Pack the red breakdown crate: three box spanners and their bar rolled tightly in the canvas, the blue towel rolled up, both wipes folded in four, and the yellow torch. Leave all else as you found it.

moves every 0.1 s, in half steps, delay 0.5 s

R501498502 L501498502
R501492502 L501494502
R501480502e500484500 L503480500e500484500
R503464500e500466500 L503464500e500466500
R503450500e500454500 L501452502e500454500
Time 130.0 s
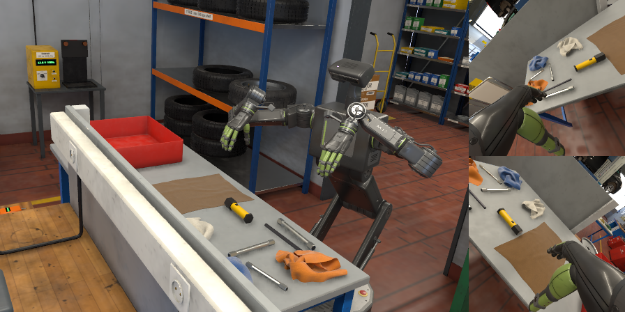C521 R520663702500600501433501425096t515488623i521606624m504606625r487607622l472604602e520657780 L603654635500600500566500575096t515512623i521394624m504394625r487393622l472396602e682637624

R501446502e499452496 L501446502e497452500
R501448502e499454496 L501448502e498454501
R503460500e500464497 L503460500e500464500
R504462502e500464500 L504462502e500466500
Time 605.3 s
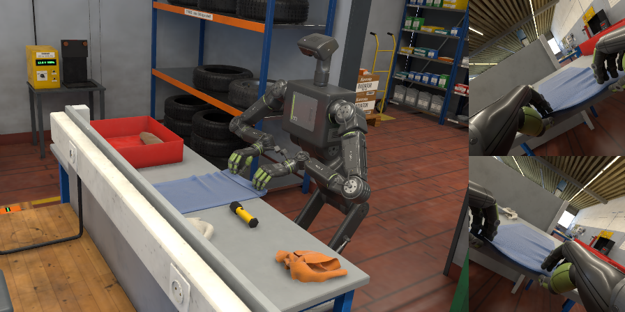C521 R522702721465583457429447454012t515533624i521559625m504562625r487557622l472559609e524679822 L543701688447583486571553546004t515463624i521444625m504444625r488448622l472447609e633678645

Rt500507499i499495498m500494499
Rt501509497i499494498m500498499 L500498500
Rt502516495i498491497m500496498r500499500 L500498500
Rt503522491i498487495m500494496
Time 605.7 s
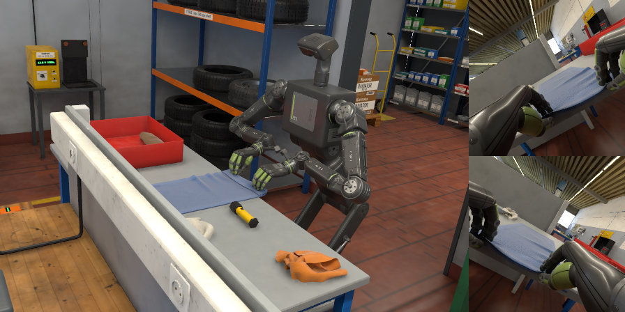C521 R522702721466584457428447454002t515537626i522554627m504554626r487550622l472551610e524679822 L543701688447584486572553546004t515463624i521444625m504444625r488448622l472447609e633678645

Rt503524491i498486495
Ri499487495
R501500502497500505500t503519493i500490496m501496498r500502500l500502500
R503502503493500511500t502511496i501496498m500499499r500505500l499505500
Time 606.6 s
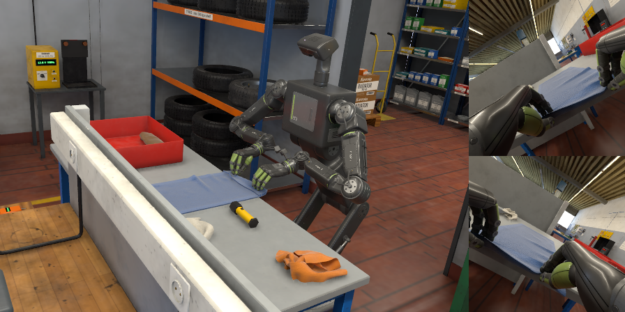C521 R522702721464583456429446455000t514537626i521551626m504551626r488547622l472549610e525679823 L543701688447584486572553546004t515463624i521444625m504444625r488448622l472447609e633678645

R504504502493500511500t500497500i500502500m500502500r500504500l500505500
R503504500495500509500t500492500i500507500m500508500r500509500l500510500
R502504499496500508500t500497500i500502500m500502500r500503500l500505500
R499504498497500505500t500492500i500507500m500507500r500507500l500508500
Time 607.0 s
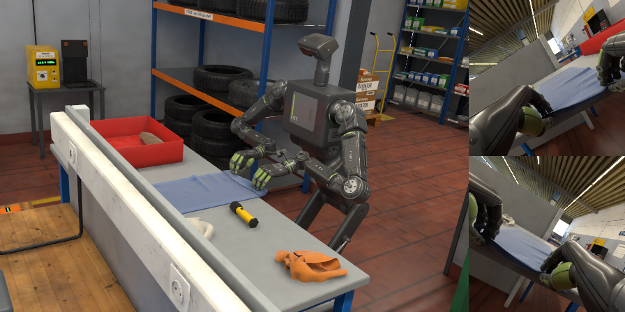C521 R523702721456575451435436459004t515537625i521556625m504556626r488555622l472558610e526680824 L543701688447584486572553546004t515463624i521444625m504444625r488448622l472447609e633678645

R496506498497500503500t500497500i500502500m500503500r500503500l500503500
R496506498t500493500i500507500m500508500r500507500l500507500
R495504497498500501500t500497500i500502500m500503500r500502500l500502500
R493504495t500493500i500507500m500507500r500507500l500507500
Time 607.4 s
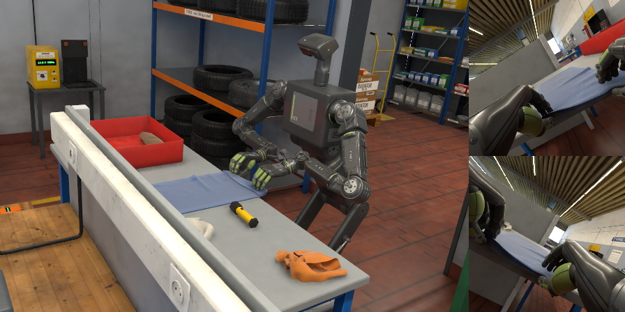C521 R523703722450569447441429462019t515530624i521564625m504564625r488564622l472566610e528681825 L543701688447584486572553546004t515463624i521444625m504444625r488448622l472447609e633678645

R493504495500500503500t500497500i500502500m500502500r500502500l500503500
R492504494t500496500i500503500m500503500r500503500l500504499
R489502493498500501500t500499500l500500499
R488500492
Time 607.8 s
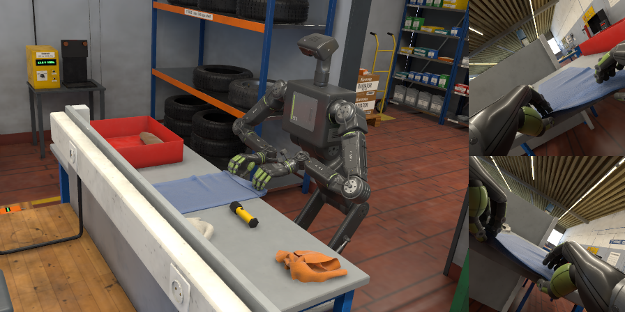C521 R523705721448566446443426464031t515524624i521570625m504570626r488571622l472572610e529681824 L543701688447584486572553546004t515463624i521444625m504444625r488448622l472447609e633678645

R488500492m500499500
R488500492498500501500i500499500r500499500
R487500493t500503500i500497500m500497500r500497500l500497500
R491498495t501505500i500498500m500499500
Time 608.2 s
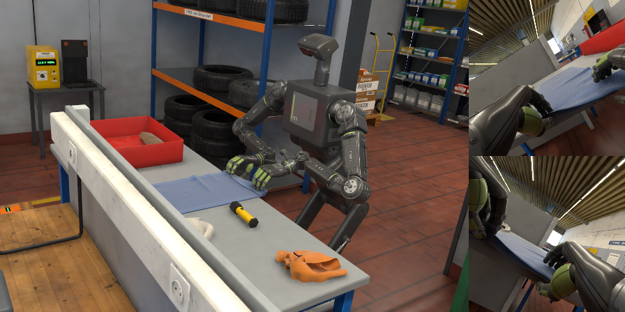C521 R521706720447565446444425464041t515519624i521575625m504575626r488575622l472578610e528682824 L543701688447584486572553546004t515463624i521444625m504444625r488448622l472447609e633678645

R499496498t500502500i500498500m500497500l500496500
R504494502t500502500r500494500l500494500
R504494502502500499500t501507499i500496500m500497499
R503494503t501508498m500498499r500495500
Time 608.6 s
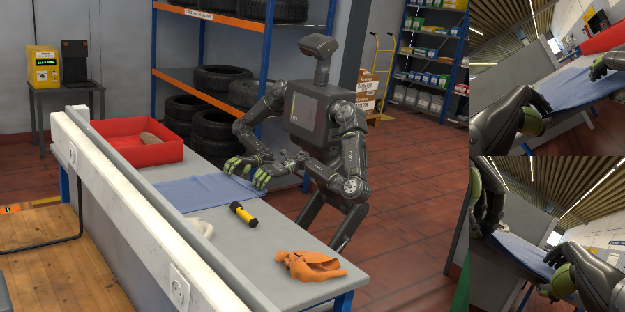C521 R518706718447565445445425465042t515518624i521575625m504575626r488576622l472578609e528682823 L543701688447584486572553546004t515463624i521444625m504444625r488448622l472447609e633678645

R503494503t500509498i500495499m500497499r500497500l500498500
R503496503502500499500t500505499r500497500l500498500
R504496502i500498500
R504494502i500499500m500498500l500498500
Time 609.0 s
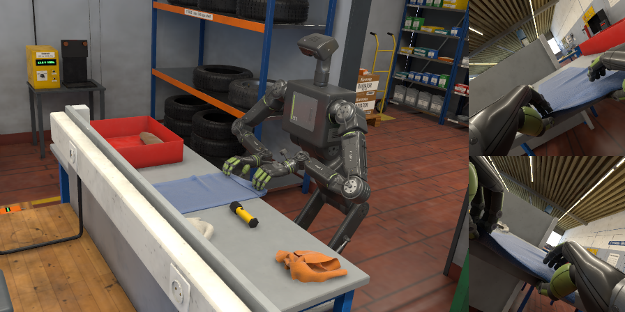C521 R517706717447564445445424465037t515521624i521573625m504572626r488572622l472573609e527681822 L543701688447584486572553546004t515463624i521444625m504444625r488448622l472447609e633678645

R504494502502500499500t500502500r500499500
Rt500503500i500498500m500498500r500499500l500498500
R501498502500500497500t499497502i500500501m500499501r500497500
R501498502502500496500t499503502i500494501m500494501l500498500
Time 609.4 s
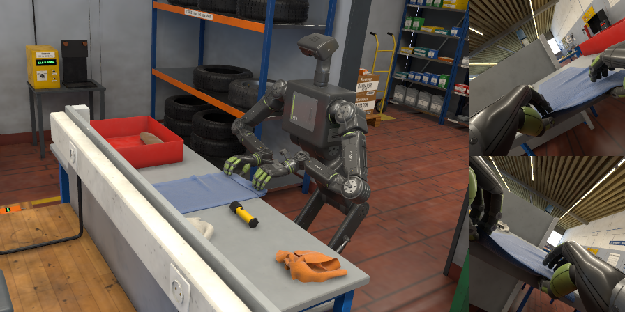C521 R517705718448566446444425464025t516529623i521568624m504569625r488567622l472569609e527681823 L543701688447584486572553546004t515463624i521444625m504444625r488448622l472447609e633678645

R504498502502500496500t500501500i500499500m500499500
R503498500502500496500t500502500i500498500m500498500r500497500l500498500e495496497
R501500502502500496500t500505500i500494500m500495500r500495500l500496500e492496496
R501500502503500497500t500503500i500496500m500496500r500495500l500496500
